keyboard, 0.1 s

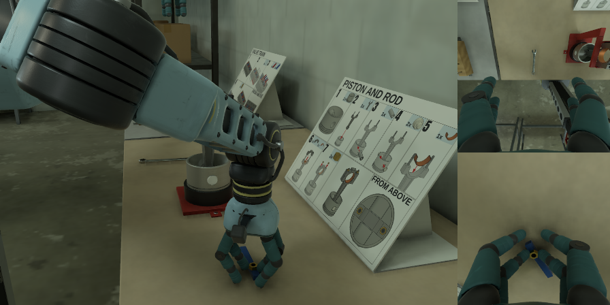R 35 397 560, 0 100 1, -96 0 27, 21, tips 19 -19 131, 19 18 131, -19 14 131, -19 -14 131. L -147 -6 1136, 0 100 0, 22 0 -98, 112, tips 19 66 131, 19 -66 131, -19 -66 131, -19 66 131. Base. Camera 416, 0 33 95, 100 0 0

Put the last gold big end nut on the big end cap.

R> middle 0 -9 -5 ring 0 8 -5
